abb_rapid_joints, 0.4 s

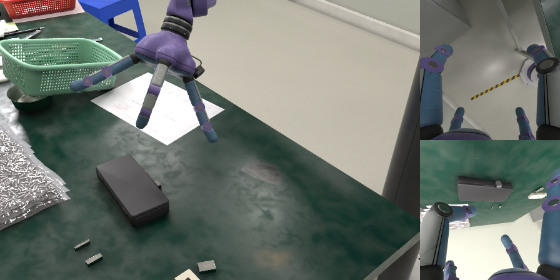R joints -3 45 111 59 -68 -5, 630 -417 159, 69 10 -72, 53 60 59, 83, tips 0 -51 179, 144 0 159, 0 51 179, -144 0 159. L joints 49 0 55 47 -131 138, 736 258 132, 0 0 -100, 0 -100 0, 195, tips 0 110 179, 110 0 179, 0 -110 179, -110 0 179. Camera 1210 192 724, -64 -49 -60, -61 80 0
T_ROB_R: MoveAbsJ [-3.1,45.0,111.0,59.0,-67.9,-4.8], vmax, fine, tool0;
T_ROB_R: g_MoveTo 83.0;
T_ROB_R: Set_thumb [0.0,-51.5,178.6];
T_ROB_R: Set_index [144.0,0.0,159.3];
T_ROB_R: Set_middle [0.0,51.1,178.6];
T_ROB_R: Set_ring [-144.0,0.0,159.4];
T_ROB_L: MoveAbsJ [48.8,0.0,55.1,47.4,-130.9,137.5], vmax, fine, tool0;
T_ROB_L: g_MoveTo 195.4;
T_ROB_L: Set_thumb [0.0,109.8,178.8];
T_ROB_L: Set_index [109.9,0.0,178.8];
T_ROB_L: Set_middle [0.0,-109.9,178.8];
T_ROB_L: Set_ring [-109.9,0.0,178.8];

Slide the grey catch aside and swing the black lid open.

T_ROB_R: MoveAbsJ [12.5,26.3,100.9,61.3,-101.4,-8.2], vmax, fine, tool0;
T_ROB_R: g_MoveTo 82.5;
T_ROB_R: Set_thumb [0.0,-51.8,178.8];
T_ROB_R: Set_index [147.9,0.0,156.4];
T_ROB_R: Set_middle [0.0,50.9,178.8];
T_ROB_R: Set_ring [-147.9,0.0,156.4];
T_ROB_L: MoveAbsJ [48.8,0.0,55.1,47.5,-130.8,137.5], vmax, fine, tool0;
